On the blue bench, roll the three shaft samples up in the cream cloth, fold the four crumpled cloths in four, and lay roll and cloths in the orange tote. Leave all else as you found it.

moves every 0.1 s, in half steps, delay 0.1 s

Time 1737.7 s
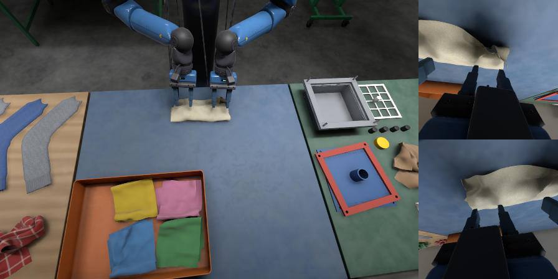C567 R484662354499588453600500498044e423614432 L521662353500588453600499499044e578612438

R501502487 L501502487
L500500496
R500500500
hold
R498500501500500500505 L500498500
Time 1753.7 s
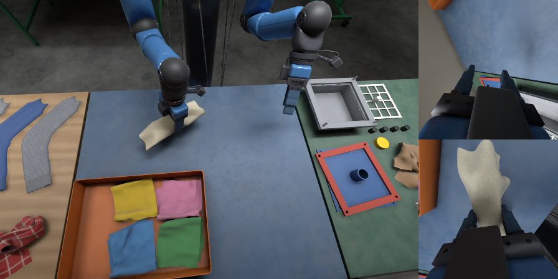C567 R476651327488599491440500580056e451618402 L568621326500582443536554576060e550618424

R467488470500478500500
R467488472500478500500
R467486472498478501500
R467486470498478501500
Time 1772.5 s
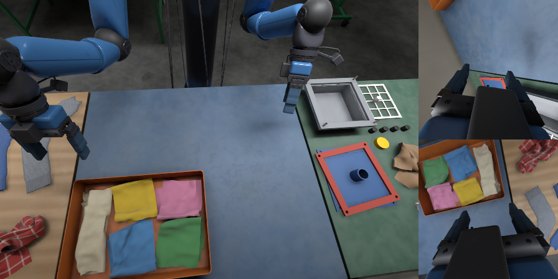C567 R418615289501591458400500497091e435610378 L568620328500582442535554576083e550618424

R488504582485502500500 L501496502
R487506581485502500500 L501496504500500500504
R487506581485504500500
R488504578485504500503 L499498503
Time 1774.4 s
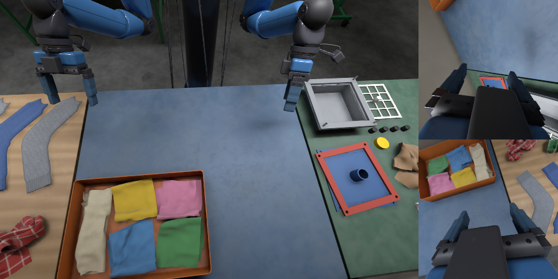C567 R413617323499579439400500502094e446619414 L568619329500582442535554576094e550618424

done
